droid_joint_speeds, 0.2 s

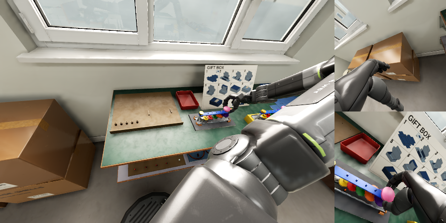R joints 32 132 -91 102 41 12 83, 158 -700 109, 0 0 -100, 81 -59 0, 36, tips 15 21 124, 24 72 125, 6 72 125, -10 43 56, -22 42 51. L joints 111 66 -84 128 72 -83 63, 450 241 248, 0 0 -100, -100 0 0, 96, tips 15 12 123, 21 -106 124, 4 -106 125, -13 -107 122, -28 -104 102. Torso joints 196. Base. Head -46 41. Camera 121 -62 559, 42 -54 -73, -71 -70 10

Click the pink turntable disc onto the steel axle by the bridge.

[0.05, -0.03, -0.03, 0.00, 0.00, -0.03, -0.03, 0.78, 0.000, 0.000, 0.000, 0.000, 0.000, 0.000, 0.000, 0.000, 0.000, 0.000, 0.000, 0.000, 0.000, 0.000, 0.000, 0.00, 0.00, 0.00, 0.00, 0.00, 0.00, 0.00, 0.00, 0.000, 0.000, 0.000, 0.000, 0.000, 0.000, 0.000, 0.000, 0.000, 0.000, 0.000, 0.000, 0.000, 0.000, 0.000, 0.000, 0.000, 0.000, 0.00, 0.00, 0.00]
